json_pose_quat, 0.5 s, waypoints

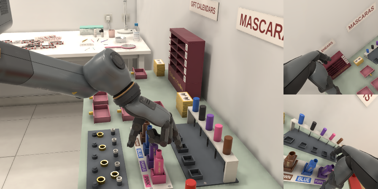R 546 -338 63, 2 1 -100, 95 -30 1, 71, tips 17 -13 122, 29 105 124, 6 44 74, -13 40 66. L 543 113 392, 0 0 -100, -100 0 0, 96, tips 17 13 122, 29 -106 123, 6 -107 125, -18 -107 121. Base. Camera 442 -925 448, 11 91 -39, 99 -12 0
{"right": {"position": [0.546, -0.338, 0.063], "rotation": [0.002, 0.805, 0.593, 0.008], "gripper": 0.071, "thumb": [0.017, -0.013, 0.122], "index": [0.029, 0.105, 0.124], "middle": [0.006, 0.044, 0.074], "ring": [-0.013, 0.040, 0.066]}, "left": {"position": [0.543, 0.113, 0.392], "rotation": [0.000, 0.707, -0.707, 0.000], "gripper": 0.096, "thumb": [0.017, 0.013, 0.122], "index": [0.029, -0.106, 0.123], "middle": [0.006, -0.107, 0.125], "ring": [-0.018, -0.107, 0.121]}, "base": [0.000, 0.000, 0.000]}

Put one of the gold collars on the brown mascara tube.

{"right": {"position": [0.522, -0.320, 0.091], "rotation": [0.002, 0.796, 0.605, 0.008], "gripper": 0.037, "thumb": [0.017, 0.012, 0.110], "index": [0.027, 0.081, 0.114]}, "left": {"position": [0.544, 0.113, 0.392]}}
